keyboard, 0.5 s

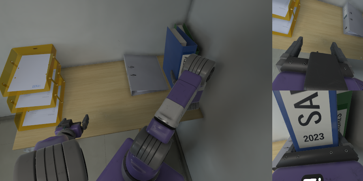R 264 723 581, -12 4 99, 99 0 12, 82. L -288 683 257, -10 64 76, 99 -4 17, 94. Camera 952, 0 85 53, 100 0 0

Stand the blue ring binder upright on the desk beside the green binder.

R> d9 f41 w9 x10
